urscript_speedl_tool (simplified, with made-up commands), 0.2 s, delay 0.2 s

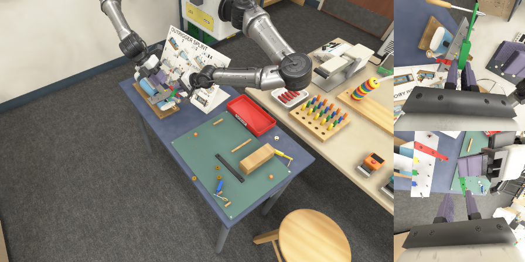R -160 674 771, 54 82 -20, 77 -57 -28, 26. L -89 731 788, -74 61 30, -56 -80 22, 11. Base. Camera 927, 0 80 60, 100 1 0

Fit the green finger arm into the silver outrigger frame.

right: speedl(in_tool([-0.001, 0.000, 0.003, 0.00, 0.00, 0.00]), a=5)
right: rq_move(183)
left: speedl(in_tool([0.000, 0.005, 0.002, 0.00, 0.00, 0.00]), a=5)
left: rq_move(255)
set_base([0.000, 0.000, 0.00])
